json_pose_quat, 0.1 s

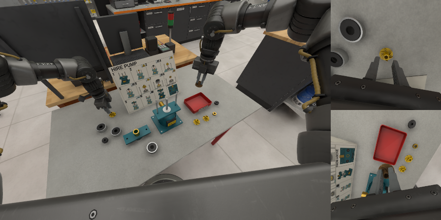R 602 -258 215, -1 0 -100, -59 -81 0, 14. L 584 295 62, 1 1 -100, 100 7 1, 31. Base. Head -6 53. Camera 125 -9 607, 60 -7 -79, -11 -99 0
{"right": {"position": [0.602, -0.258, 0.215], "rotation": [0.001, -0.950, 0.312, 0.003], "gripper": 0.014}, "left": {"position": [0.584, 0.295, 0.062], "rotation": [0.000, 0.681, 0.732, 0.005], "gripper": 0.031}, "base": [0.000, 0.000, 0.000], "head": [-0.112, 0.918]}

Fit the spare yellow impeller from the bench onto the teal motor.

{"right": {"position": [0.614, -0.283, 0.167], "rotation": [0.001, -0.950, 0.312, 0.000], "gripper": 0.007}, "left": {"position": [0.583, 0.295, 0.062]}}
